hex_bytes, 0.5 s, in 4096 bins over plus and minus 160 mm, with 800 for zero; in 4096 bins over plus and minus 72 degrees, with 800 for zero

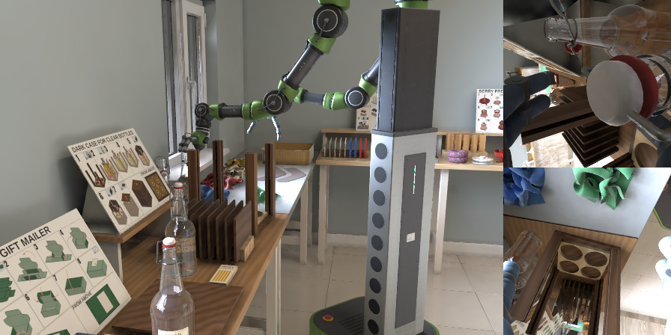R 58 330 2279, -22 91 -36, 98 21 -6, 126, tips 0 -75 145, 12 74 146, -12 74 146. L -279 378 1965, -39 50 -77, 22 86 45, 59, tips 0 34 145, 12 -42 146, -12 -43 146. Base. Camera 1414, 0 21 98, 100 1 0

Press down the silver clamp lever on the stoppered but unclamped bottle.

8028047FD8008008000008008008008008008008008008007F98768448008008005578008937F6800800800800800800800800800
